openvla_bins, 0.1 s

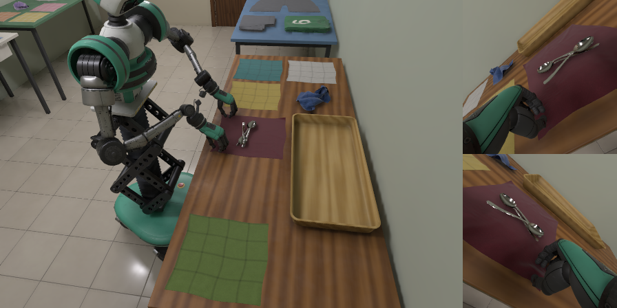R -60 -36 1382, 7 75 66, 99 5 -16, 22, tips 15 29 124, 21 65 125, 4 66 125, -13 63 122, -28 65 109. L -20 -194 1562, 7 75 66, -99 -5 16, 8, tips 16 -39 122, 21 -59 124, 4 -64 124, -12 -61 122, -28 -63 109. Base. Camera 1680, -3 -75 -66

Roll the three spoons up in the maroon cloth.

128 128 128 128 128 128 41 128 129 128 128 128 128 128 127 128 128 128 128 128 128 128 129 128 127 128 128 128 40 128 126 128 128 131 128 128 132 128 128 128 128 128 128 128 128 128 128
